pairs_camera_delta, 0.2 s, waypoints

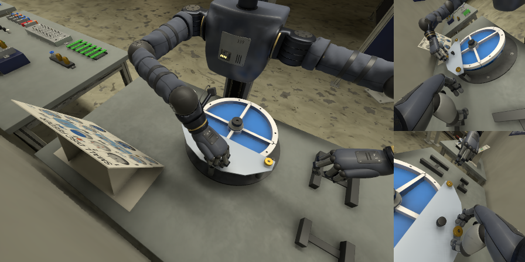R 54 83 575, -2 59 80, 78 51 -36, 36, tips 15 22 124, 24 73 126, 6 72 125, -10 40 66, -22 39 59. L 375 116 506, -1 60 80, 96 22 -15, 36, tips 15 -21 124, 24 -72 126, 6 -72 126, -10 -40 66, -21 -39 59. Base. Camera 641, 1 -60 -80

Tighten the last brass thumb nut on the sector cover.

R: position x=-1 y=+1 z=-1 rotation rx=+0.2 ry=-22.6 rz=-30.6 grip=-22 thumb thumb_x=+0 thumb_y=+11 thumb_z=+0 index index_x=+0 index_y=-10 index_z=+0 middle middle_x=+0 middle_y=-12 middle_z=+0 ring ring_x=+0 ring_y=+0 ring_z=+0 little little_x=+0 little_y=+0 little_z=+0 | L: position x=+0 y=+0 z=+0 grip=+1 thumb thumb_x=+0 thumb_y=+0 thumb_z=+0 index index_x=+0 index_y=+0 index_z=+0 middle middle_x=+0 middle_y=+0 middle_z=+0 ring ring_x=+0 ring_y=+0 ring_z=+0 little little_x=+0 little_y=+0 little_z=+0 | base forward=+0 left=+0 turn_left=+0.0
